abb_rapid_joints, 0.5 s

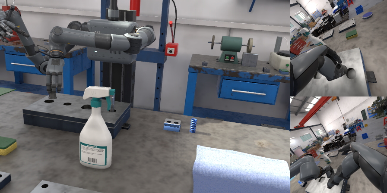R joints 24 30 33 117 83 -89 45, 544 -288 344, 7 92 -40, 99 -2 13, 96, tips 17 -13 122, 29 106 123, 6 107 125, -18 107 121. L joints 84 19 -64 67 -135 93 -92, 627 -81 134, 3 -5 -100, -89 -46 0, 21, tips 17 -29 123, 25 -65 124, 6 -67 124, -14 -60 121. Torso joints 611. Camera 1635 533 507, -93 -18 -32, -21 98 7
T_ROB_R: MoveAbsJ [24.3,30.5,32.8,117.1,83.3,-89.3,45.1], vmax, fine, tool0;
T_ROB_R: g_MoveTo 96.0;
T_ROB_R: Set_thumb [16.8,-12.7,121.9];
T_ROB_R: Set_index [29.1,106.0,123.5];
T_ROB_R: Set_middle [5.6,107.0,124.6];
T_ROB_R: Set_ring [-18.0,106.8,121.1];
T_ROB_L: MoveAbsJ [84.1,19.4,-63.6,67.2,-135.3,92.7,-91.9], vmax, fine, tool0;
T_ROB_L: g_MoveTo 21.1;
T_ROB_L: Set_thumb [16.7,-28.5,123.0];
T_ROB_L: Set_index [25.1,-64.8,124.2];
T_ROB_L: Set_middle [5.6,-67.4,124.4];
T_ROB_L: Set_ring [-13.8,-60.4,120.8];
Set_torso [610.7];

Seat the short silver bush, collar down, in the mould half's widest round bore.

T_ROB_L: MoveAbsJ [84.0,14.6,-65.4,63.4,-136.5,91.4,-89.9], vmax, fine, tool0;
T_ROB_L: g_MoveTo 6.6;
T_ROB_L: Set_thumb [19.1,-46.4,117.5];
T_ROB_L: Set_index [24.2,-54.3,121.1];
T_ROB_L: Set_middle [5.6,-59.4,121.4];
T_ROB_L: Set_ring [-13.9,-60.4,120.9];
